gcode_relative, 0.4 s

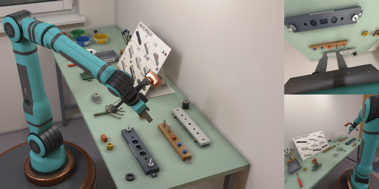R 489 -349 163, 52 12 -85, -23 97 0, 28. Camera 130 -1571 1050, 23 82 -52, 97 -26 1

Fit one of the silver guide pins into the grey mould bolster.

G91 G1 X66.0 Y60.8 Z-37.0 A2.7 B-11.2 C4.6 S28.4
